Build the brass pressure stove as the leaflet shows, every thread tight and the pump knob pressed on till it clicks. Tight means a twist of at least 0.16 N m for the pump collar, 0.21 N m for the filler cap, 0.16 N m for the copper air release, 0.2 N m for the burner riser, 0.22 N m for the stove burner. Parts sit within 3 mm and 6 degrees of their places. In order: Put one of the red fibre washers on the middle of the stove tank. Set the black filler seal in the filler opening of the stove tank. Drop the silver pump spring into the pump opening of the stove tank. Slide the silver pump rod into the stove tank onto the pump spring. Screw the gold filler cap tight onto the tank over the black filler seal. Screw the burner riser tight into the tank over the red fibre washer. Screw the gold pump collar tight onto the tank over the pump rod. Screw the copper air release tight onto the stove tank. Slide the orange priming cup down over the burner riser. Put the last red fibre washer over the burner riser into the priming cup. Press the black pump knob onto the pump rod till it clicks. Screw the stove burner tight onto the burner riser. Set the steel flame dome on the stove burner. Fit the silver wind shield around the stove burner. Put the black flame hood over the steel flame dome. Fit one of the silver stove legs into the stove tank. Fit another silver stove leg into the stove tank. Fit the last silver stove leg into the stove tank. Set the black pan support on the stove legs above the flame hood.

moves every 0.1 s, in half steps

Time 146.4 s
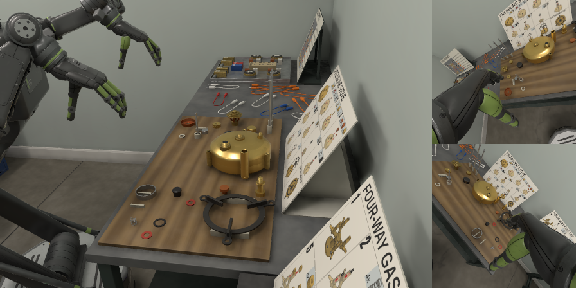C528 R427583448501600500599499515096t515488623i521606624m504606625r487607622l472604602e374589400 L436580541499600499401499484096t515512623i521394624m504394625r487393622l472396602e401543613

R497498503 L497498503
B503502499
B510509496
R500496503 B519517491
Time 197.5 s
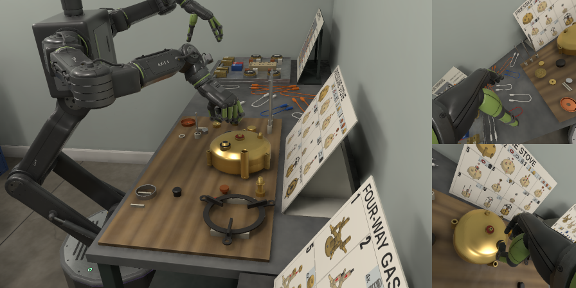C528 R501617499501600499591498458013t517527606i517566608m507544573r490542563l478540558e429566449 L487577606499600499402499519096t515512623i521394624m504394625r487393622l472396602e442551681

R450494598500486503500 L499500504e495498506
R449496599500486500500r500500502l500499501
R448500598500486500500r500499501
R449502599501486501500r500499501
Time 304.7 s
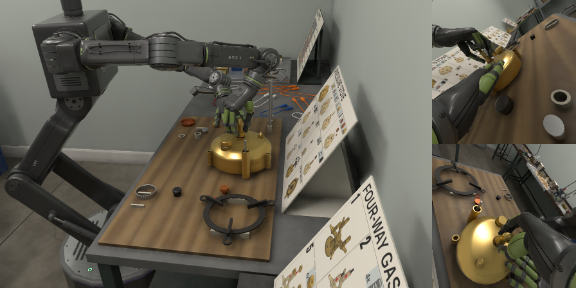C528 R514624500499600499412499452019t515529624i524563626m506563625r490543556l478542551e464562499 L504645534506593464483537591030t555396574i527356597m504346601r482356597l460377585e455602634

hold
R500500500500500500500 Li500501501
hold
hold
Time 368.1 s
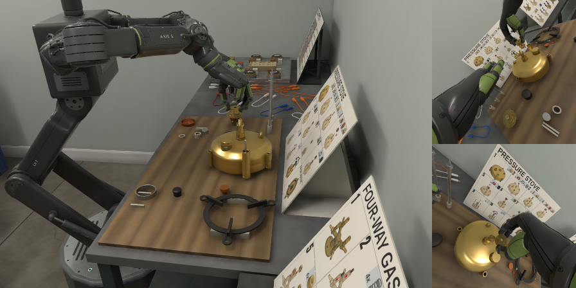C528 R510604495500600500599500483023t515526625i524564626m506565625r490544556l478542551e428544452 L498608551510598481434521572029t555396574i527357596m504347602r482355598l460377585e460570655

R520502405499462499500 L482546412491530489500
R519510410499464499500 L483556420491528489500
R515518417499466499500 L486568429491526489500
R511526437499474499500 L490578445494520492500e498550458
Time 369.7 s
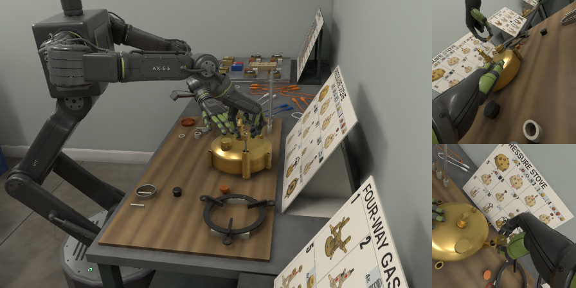C528 R515613473500600500599500514023t515526625i524564626m506565625r490544556l478542551e420553445 L494644530514594470457533584032t555396574i527356595m504343597r482353595l460377585e457596638

Rt501519495i498488496 L496528504i500499500
L498528506i500501502
Li500505506
Li500506507m501507509
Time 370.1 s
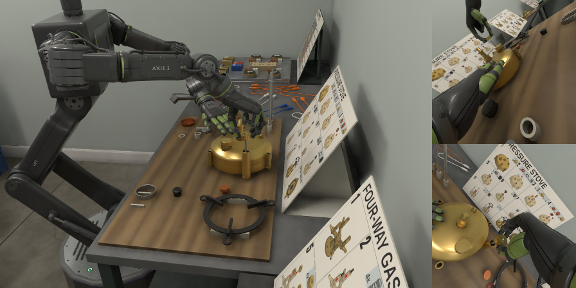C528 R515613473500600500599500514023t514526624i524564626m506565625r490544556l478542551e421553445 L495646530516593467458536583034t555396574i527352592m504341594r482351592l460377585e456598638

Li500507508m501508510r501505507
Li500506507m501509511r501506507
Li500506507m501510512r501508509
Li500506507m500510512r500509509
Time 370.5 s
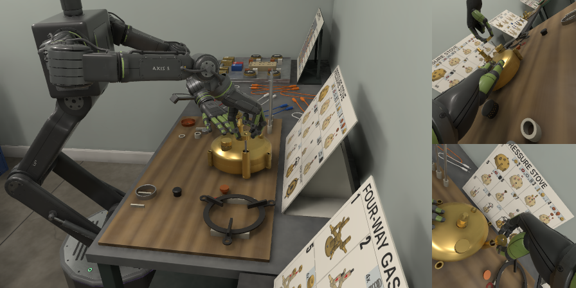C528 R515613473500600500599500514023t513526624i524564626m506565625r490544556l478542551e421553445 L495646529516593467458537583033t555396574i527354593m504342596r482352594l460377585e456598638

R499498504 L495520506i499506507m500511513
R500498506 Li499506507m500511513r500507508
Li499506508m501512514
Rt504519495 Li500506508m501513515r501507508
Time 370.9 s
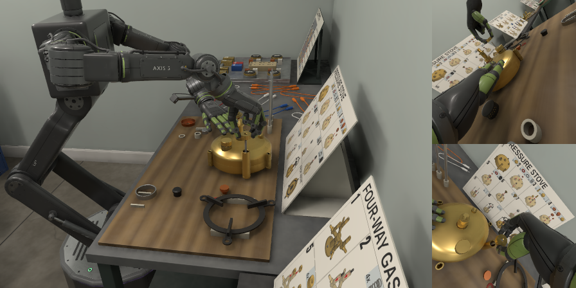C528 R515613473500600500599500514023t513526624i524564626m506565625r490544556l478542551e421553445 L495646529516593467458537583032t555396574i527354595m504343597r482353595l460377585e456599638

Li500508509m501514516r501508509
Lm501513515r501508509
R499502501 Li499508509m501513514r501508509
R499506504 Li500507507m501515515
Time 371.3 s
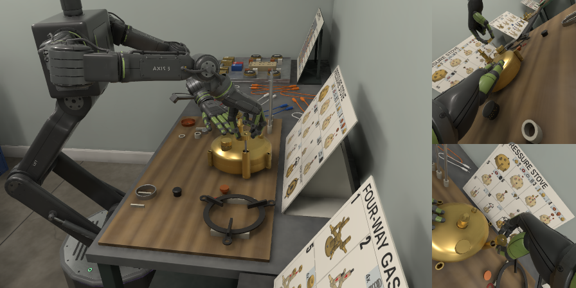C528 R515614473500600500599499514023t515526625i525564626m506565625r490544556l478542551e421553445 L495645529517593466458538583031t555396574i527356597m504345600r482355597l460377585e456599638

R499508504 Li500505505r501508508
R499508504 Li500505506m501514513
R500508503 Li499506506m501513513
R499508501 Li499505505m501514513
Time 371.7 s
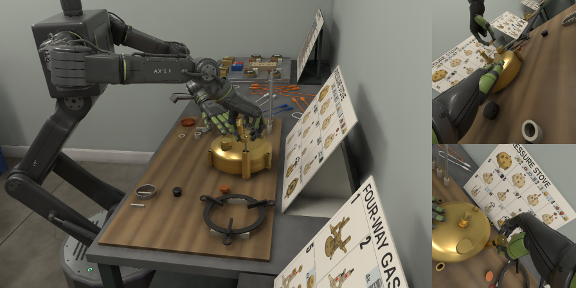C528 R515616474500600500599500514023t515526625i525564626m506565625r490544556l478542551e421554446 L495645529517592466458538583030t555396574i527356597m504345600r482355598l460377585e456599638

R499508501 Li499506506m501516515
R499510501
R499510501 Lm501517515
R499508501 Lr502507507
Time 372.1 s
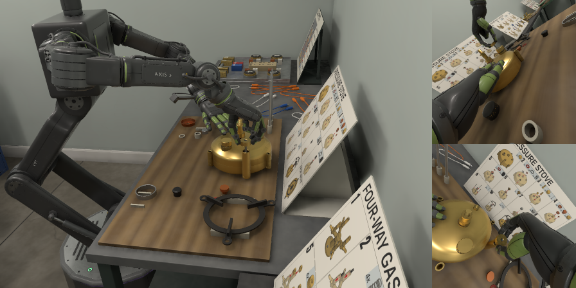C528 R515619474500600500599500514023t515526625i525564626m506565625r490544556l478542551e422555446 L495645529517592466458538583030t555396574i527357597m504346600r482356598l460377585e456599638

R500508503
R500508503 Li500506505m501517515r502506507
R500508500 Lm501516515
R499508501
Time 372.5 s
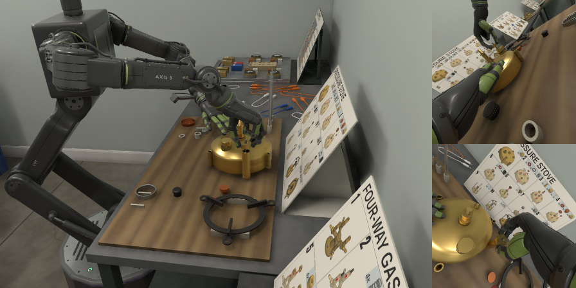C528 R515621474500600500599500514023t515526625i525564626m506565625r490544556l478542551e422555446 L495645529517592466458538583029t555396574i527358597m504346600r482355598l460377585e456599638

R499510501 Li499507507r501505506
R499510501 Li499506506m501518516r501507507
R499508501e501496501 Li499506507m501518517r501508508
R499508501 Lr502509508
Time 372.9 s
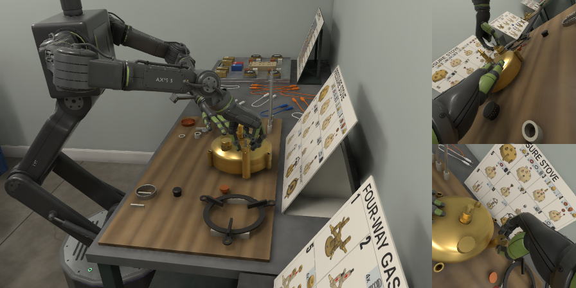C528 R515623474500600500599499514023t515526625i525564626m506565625r490544556l478542551e422556446 L495645529517592466458538583029t555396574i527358598m504346601r482356599l460377585e456599638

R499508501 Lm501519517r501506506
R499508501 Li499504505m501518517r501505505
R499504501 Li499504504
Lr501505505
Li499504504
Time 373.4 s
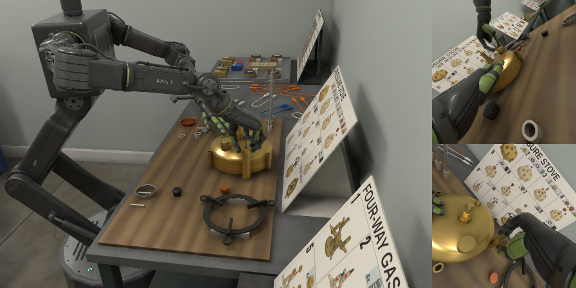C528 R515625474501600500599499514023t514526625i524563625m506565625r490544556l478542551e423556446 L495645529517592466458538583029t555396574i527357597m504346601r482356598l460377585e456599638

Lr501505505
R499502501500506500500t503522494i497487496m500492497
R499502501499530501500t503524493i497486496m500491497 Li499504504r501504504
R499502501499554501500t503525492
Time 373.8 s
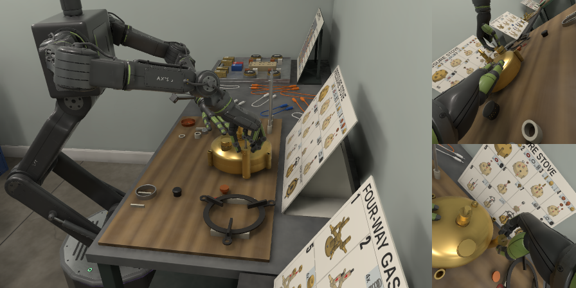C528 R515625474500600500600500500023t514526625i524563626m506565625r490544556l478542551e423555446 L495645529517592466458538583030t555396574i527357597m504346601r482356598l460377585e456599638

R499502501500570500500m500490496 Lm501519517
R499502501500582500500t505524492i497486495
R499502501499594501500
R500502503499598501500 Lm501520517
